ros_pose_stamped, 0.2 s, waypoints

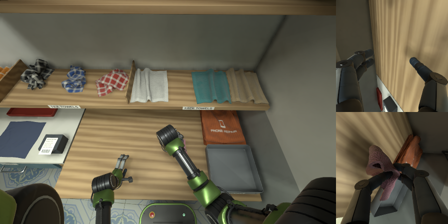R 488 -61 205, 53 -45 -72, 53 -49 69, 0, tips 0 -6 141, 12 10 146, -12 9 146. L 370 241 137, 80 -12 -58, -58 9 -81, 78, tips 0 49 145, 12 -47 146, -12 -47 146. Base. Head 0 54. Camera 105 1 1013, 58 0 -81, 0 -100 0
right_pose: {position: {x: 0.4878, y: -0.0607, z: 0.2051}, orientation: {x: 0.847, y: 0.379, z: 0.164, w: 0.336}}
right_gripper: {position: 0.0000}
right_thumb: {thumb_x: 0.0000, thumb_y: -0.0056, thumb_z: 0.1411}
right_index: {index_x: 0.0115, index_y: 0.0100, index_z: 0.1461}
right_middle: {middle_x: -0.0115, middle_y: 0.0093, middle_z: 0.1464}
left_pose: {position: {x: 0.3699, y: 0.2413, z: 0.1370}, orientation: {x: -0.579, y: 0.676, z: -0.346, w: 0.297}}
left_gripper: {position: 0.0785}
left_thumb: {thumb_x: 0.0000, thumb_y: 0.0485, thumb_z: 0.1453}
left_index: {index_x: 0.0115, index_y: -0.0470, index_z: 0.1465}
left_middle: {middle_x: -0.0115, middle_y: -0.0471, middle_z: 0.1464}
base: {forward: 0.0000, left: 0.0000, turn_left: 0.000}
head: {pan: -0.001, tilt: 0.951}

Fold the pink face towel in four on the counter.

right_pose: {position: {x: 0.4846, y: -0.1118, z: 0.2469}, orientation: {x: 0.754, y: 0.493, z: 0.249, w: 0.355}}
right_thumb: {thumb_x: 0.0000, thumb_y: 0.0189, thumb_z: 0.1252}
right_index: {index_x: 0.0115, index_y: -0.0163, index_z: 0.1316}
right_middle: {middle_x: -0.0115, middle_y: -0.0177, middle_z: 0.1309}
left_pose: {position: {x: 0.3698, y: 0.2413, z: 0.1370}, orientation: {x: -0.579, y: 0.676, z: -0.346, w: 0.297}}
left_gripper: {position: 0.0790}
left_thumb: {thumb_x: 0.0000, thumb_y: 0.0488, thumb_z: 0.1453}
left_index: {index_x: 0.0115, index_y: -0.0474, index_z: 0.1465}
left_middle: {middle_x: -0.0115, middle_y: -0.0477, middle_z: 0.1461}
base: {forward: -0.0001, left: -0.0002, turn_left: 0.000}
head: {pan: 0.013, tilt: 0.951}
